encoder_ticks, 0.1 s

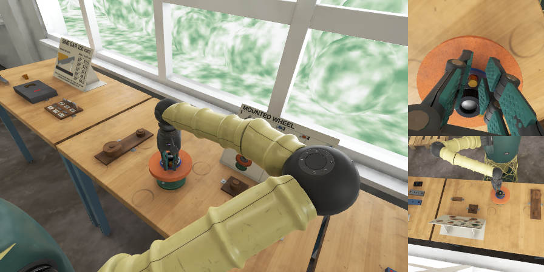R joints 134 47 55 123 -65 -75 -139, 590 -173 149, 0 1 -100, -38 92 1, 20. Torso joints 569. Base. Camera 49 -470 760, 75 24 -61, 34 -94 5
3578,2582,2676,3450,1309,1195,471,20,569,0,0,2048

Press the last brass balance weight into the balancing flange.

3581,2592,2670,3444,1309,1188,456,20,569,0,0,2048
